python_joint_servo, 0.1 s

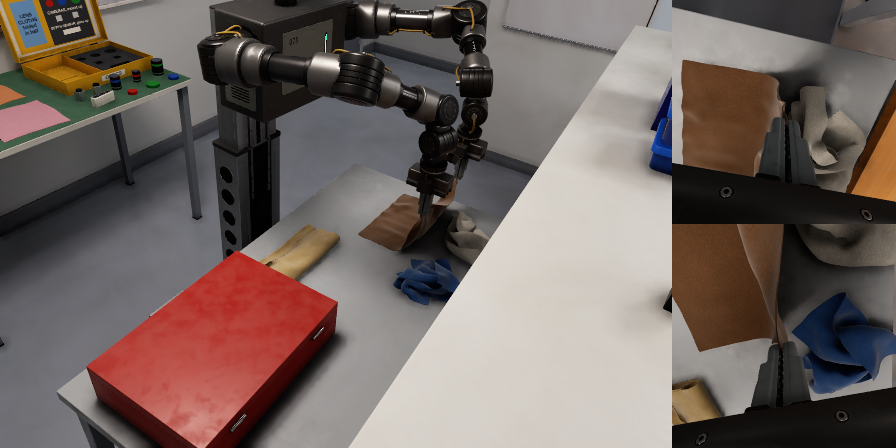R joints 99 -3 -121 71 -62 19 73, 579 -33 150, 0 0 -100, 100 5 0, 2. L joints 100 22 -120 89 -64 10 70, 566 207 149, 0 0 -100, 100 5 0, 2. Torso joints 794. Base. Camera 1027 -1113 941, -45 66 -60, 80 60 7
right.servo_j([1.732, -0.058, -2.120, 1.239, -1.085, 0.329, 1.283])
right.gripper.move(0.002)
left.servo_j([1.751, 0.379, -2.095, 1.555, -1.115, 0.175, 1.222])
left.gripper.move(0.002)
torso.move(0.794)
base.move(0.000, 0.000, 0.000)

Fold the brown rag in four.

right.servo_j([1.734, -0.046, -2.114, 1.266, -1.086, 0.316, 1.294])
left.servo_j([1.752, 0.385, -2.092, 1.575, -1.117, 0.167, 1.233])
left.gripper.move(0.001)
